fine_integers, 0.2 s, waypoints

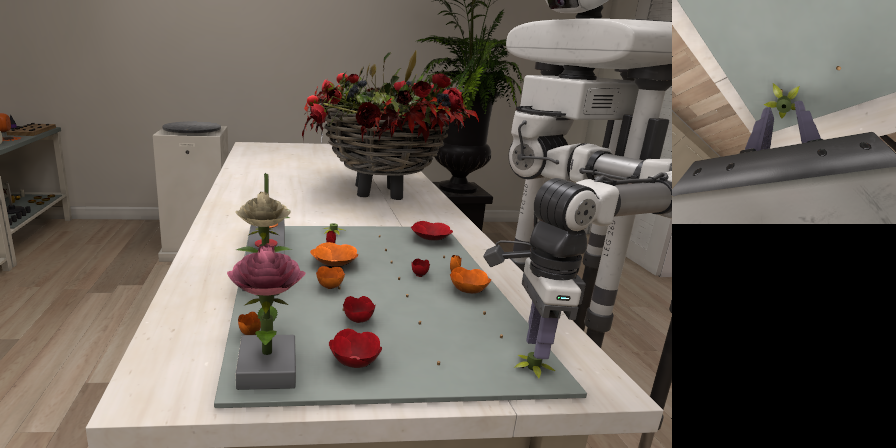R 539 439 955, 1 1 -100, -37 -93 -1, 31. Base. Camera 1054 999 1381, -29 -90 -33, -96 29 4
53867,43911,95516,-30803,5853,-71,3116,0,0,0

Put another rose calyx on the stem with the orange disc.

53977,43877,94536,-30807,5848,-68,2716,-2,3,-2
